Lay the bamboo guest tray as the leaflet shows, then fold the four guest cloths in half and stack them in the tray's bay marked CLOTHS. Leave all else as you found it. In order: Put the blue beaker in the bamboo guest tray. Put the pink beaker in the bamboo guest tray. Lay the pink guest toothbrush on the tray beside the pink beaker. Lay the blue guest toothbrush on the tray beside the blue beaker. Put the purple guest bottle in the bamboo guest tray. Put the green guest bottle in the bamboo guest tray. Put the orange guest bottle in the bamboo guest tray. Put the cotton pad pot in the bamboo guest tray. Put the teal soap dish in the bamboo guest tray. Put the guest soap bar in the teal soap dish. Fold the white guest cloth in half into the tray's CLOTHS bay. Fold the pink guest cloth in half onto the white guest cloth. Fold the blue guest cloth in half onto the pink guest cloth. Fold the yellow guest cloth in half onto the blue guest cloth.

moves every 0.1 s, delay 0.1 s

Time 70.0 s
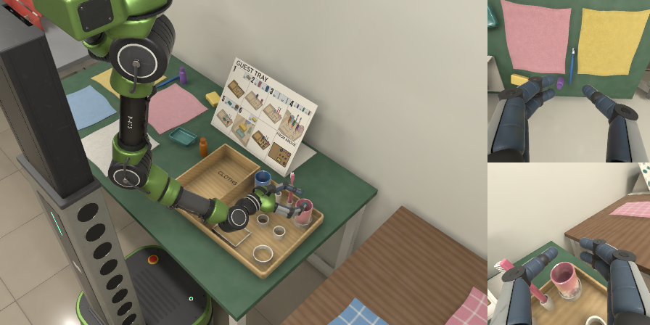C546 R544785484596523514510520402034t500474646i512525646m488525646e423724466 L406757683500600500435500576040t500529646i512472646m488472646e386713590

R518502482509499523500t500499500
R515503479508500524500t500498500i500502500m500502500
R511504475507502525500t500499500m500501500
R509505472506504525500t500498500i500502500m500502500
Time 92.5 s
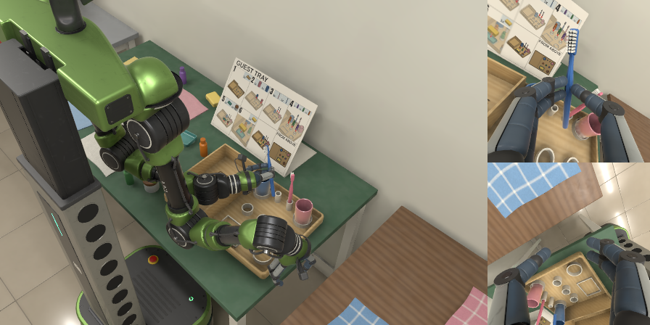C546 R529782416500600500405500468054t500464646i512535646m488535646e457777454 L519780512562530572578464449005t500512645i512490646m488489646e397772526

L509511502518501504500
L509511502518500504500
L509511503518500504500
L509510503517500504500
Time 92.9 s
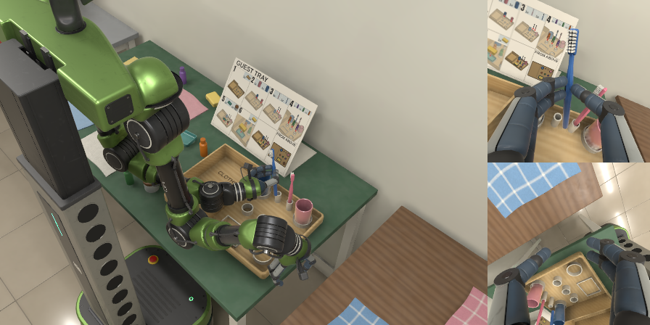C546 R529782416500600500405500468054t500464646i512535646m488535646e457777454 L522784512561517577579479442005t500512645i512490646m488489646e401770524

L508509503516500504500
L507508502515500504500
L506507502512500503500
L505505502510500503500
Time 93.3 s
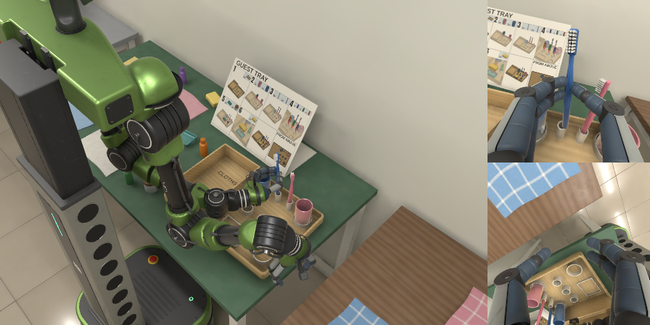C546 R529782416500600500405500468054t500464646i512535646m488535646e457777454 L525787513560506579580493440005t500512645i512490646m488489646e404768523

L503504501507501502500
L501502501505501501500
L500501500
L499500500501500500500
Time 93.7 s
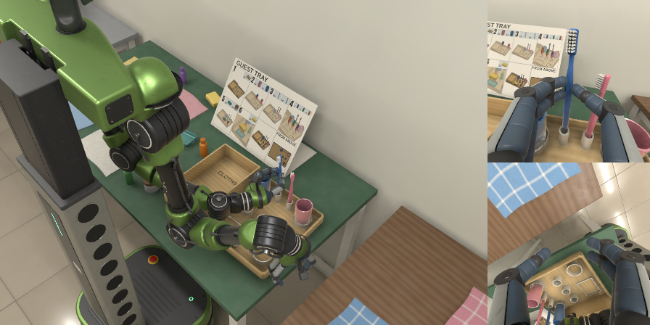C546 R529782416500600500405500468054t500464646i512535646m488535646e457777454 L527788514561501579579500439005t500512645i512490646m488489646e406768522

hold
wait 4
L498499501
hold
hold
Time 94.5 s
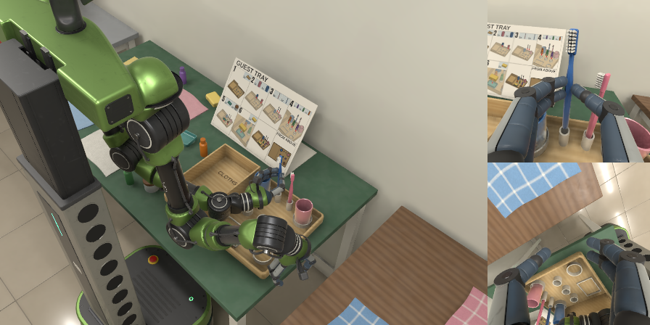C546 R529782416500600500405500468054t500464646i512535646m488535646e457777454 L527788514561500579579500439005t500512645i512490646m488489646e406768522

hold
hold
L499501500
L499503500
L499505500
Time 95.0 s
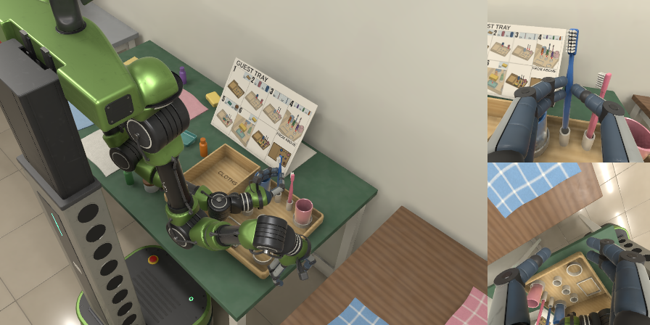C546 R529782416500600500405500468054t500464646i512535646m488535646e457777454 L527789514561500579579500439005t500512645i512490646m488489646e406768522

L499506500
L499507500
L498507500
L498506500
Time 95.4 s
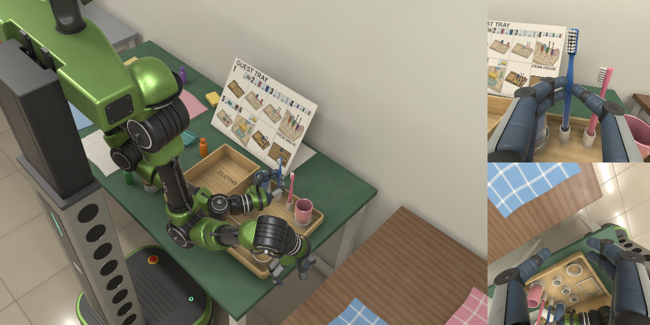C546 R529782416500600500405500468054t500464646i512535646m488535646e457777454 L527791514561500579579500439005t500512645i512490646m488489646e406767522

L498507500
L499507500
L499506500
L499506500
